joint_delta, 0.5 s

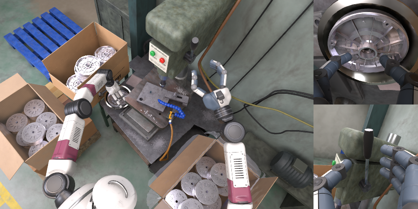R joints 146 20 83 64 15 -18 -9, 771 69 776, 43 87 22, 78 -48 40, 50, tips 0 -34 145, 23 34 146, 0 33 147, -23 33 147. L joints 116 41 32 32 -22 -63 -134, 717 538 86, 12 -21 -97, 26 95 -17, 48, tips 0 34 144, 23 -101 131, 0 -32 146, -23 -101 130. Torso joints 84. Camera 287 -79 1403, 38 26 -89, 66 -75 6

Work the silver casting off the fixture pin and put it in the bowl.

R500499500499500500500501t500500500i500500500m500501500r500500500 L772607377828378606590501t500500500i500498499m500500500r500498499
